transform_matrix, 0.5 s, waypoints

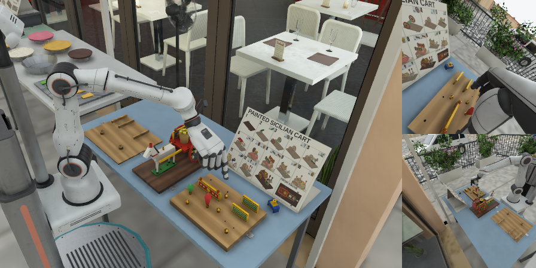R 483 -339 158, 0 1 -100, 22 -97 -1, 98, tips 21 -15 175, 22 146 177, 9 62 105, -14 57 94, -30 55 85. Base. Camera -170 -1114 1048, 50 64 -59, 80 -59 3
matrix: 0.975 0.224 0.001 0.483 0.224 -0.974 0.012 -0.339 0.004 -0.011 -1.000 0.158; gripper: 0.098; thumb: 0.021 -0.015 0.175; index: 0.022 0.146 0.177; middle: 0.009 0.062 0.105; ring: -0.014 0.057 0.094; little: -0.030 0.055 0.085
base: 0.000 0.000 0.000

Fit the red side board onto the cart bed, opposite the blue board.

matrix: 0.989 0.146 -0.004 0.482 0.146 -0.989 0.001 -0.343 -0.004 -0.002 -1.000 0.055; gripper: 0.097; thumb: 0.022 -0.015 0.176; index: 0.022 0.147 0.177; little: -0.030 0.056 0.084
